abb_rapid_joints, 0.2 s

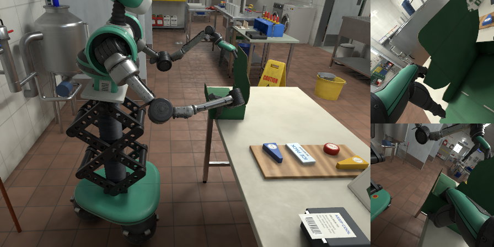R joints 47 26 -27 72 87 -92 -68, 515 -120 802, -17 23 -96, 0 97 23, 3, tips 15 40 122, 16 58 124, 4 58 123, -13 58 120, -27 63 109. L joints 51 20 -9 92 43 -83 -15, 638 185 970, 17 -11 -98, -83 52 -21, 96, tips 15 12 123, 21 -108 124, 4 -106 125, -12 -107 121, -28 -104 102. Torso joints 215. Base. Camera 249 -1264 1402, 9 87 -49, 100 -8 3
T_ROB_R: MoveAbsJ [47.1,25.5,-27.0,72.2,87.1,-91.6,-67.8], vmax, fine, tool0;
T_ROB_R: g_MoveTo 3.0;
T_ROB_R: Set_thumb [14.9,40.2,122.2];
T_ROB_R: Set_index [16.0,58.3,124.1];
T_ROB_R: Set_middle [3.9,58.0,123.4];
T_ROB_R: Set_ring [-12.5,58.4,120.3];
T_ROB_R: Set_little [-27.4,62.7,108.5];
T_ROB_L: MoveAbsJ [51.3,20.3,-9.3,92.2,43.3,-83.3,-14.9], vmax, fine, tool0;
T_ROB_L: g_MoveTo 96.0;
T_ROB_L: Set_thumb [15.0,12.5,122.9];
T_ROB_L: Set_index [20.9,-107.6,123.5];
T_ROB_L: Set_middle [4.1,-106.4,125.5];
T_ROB_L: Set_ring [-12.3,-107.0,121.4];
T_ROB_L: Set_little [-27.8,-104.4,102.0];
Set_torso [215.3];
Set_base [0.0,0.0,0.0];

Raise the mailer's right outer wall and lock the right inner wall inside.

T_ROB_R: MoveAbsJ [48.7,24.5,-27.7,69.3,87.4,-93.1,-67.2], vmax, fine, tool0;
T_ROB_R: g_MoveTo 0.0;
T_ROB_R: Set_thumb [18.9,65.1,110.2];
T_ROB_R: Set_index [19.7,41.9,117.2];
T_ROB_R: Set_middle [4.9,50.5,119.9];
T_ROB_R: Set_ring [-12.5,57.0,119.8];
T_ROB_R: Set_little [-27.2,61.7,108.5];
T_ROB_L: MoveAbsJ [51.3,20.3,-9.3,92.2,43.3,-83.3,-15.0], vmax, fine, tool0;
T_ROB_L: Set_thumb [15.0,12.5,123.2];
T_ROB_L: Set_index [21.2,-106.6,124.3];
T_ROB_L: Set_middle [3.8,-105.9,125.3];
T_ROB_L: Set_ring [-12.3,-106.6,121.1];
T_ROB_L: Set_little [-27.7,-104.8,102.6];
Set_base [-0.1,0.0,0.0];
